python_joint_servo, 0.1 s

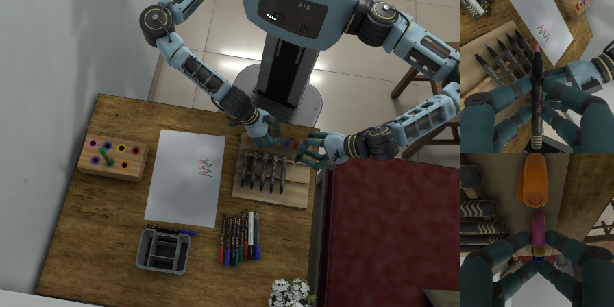R joints 81 22 -94 98 101 -53 -126, 396 103 55, -15 57 -81, -97 -26 0, 13, tips 18 -14 131, 19 15 131, -19 7 128, -19 -5 128. L joints 97 81 -97 115 -52 57 -86, 449 202 167, 17 -72 -67, -37 -68 64, 6, tips 18 11 130, 19 -12 130, -19 -12 130, -19 11 130. Torso joints 576. Base. Camera 957 171 1235, -36 -13 -93, -44 90 4
right.servo_j([1.420, 0.378, -1.647, 1.706, 1.765, -0.920, -2.198])
right.gripper.move(0.013)
right.move_thumb(0.018, -0.014, 0.131)
right.move_index(0.019, 0.015, 0.131)
right.move_middle(-0.019, 0.007, 0.128)
right.move_ring(-0.019, -0.005, 0.128)
left.servo_j([1.690, 1.422, -1.694, 2.003, -0.902, 0.989, -1.506])
left.gripper.move(0.006)
left.move_thumb(0.018, 0.011, 0.130)
left.move_index(0.019, -0.012, 0.130)
left.move_middle(-0.019, -0.012, 0.130)
left.move_ring(-0.019, 0.011, 0.130)
torso.move(0.576)
base.move(0.000, 0.000, 0.000)

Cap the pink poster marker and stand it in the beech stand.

right.servo_j([1.426, 0.380, -1.642, 1.710, 1.769, -0.925, -2.195])
right.gripper.move(0.000)
right.move_thumb(0.018, -0.001, 0.126)
right.move_index(0.019, -0.006, 0.122)
right.move_middle(-0.019, -0.004, 0.123)
right.move_ring(-0.019, 0.005, 0.123)
left.servo_j([1.686, 1.424, -1.694, 2.006, -0.903, 0.982, -1.538])
left.gripper.move(0.000)
left.move_thumb(0.019, -0.024, 0.105)
left.move_index(0.019, 0.038, 0.073)
left.move_middle(-0.019, 0.036, 0.073)
left.move_ring(-0.019, -0.037, 0.077)
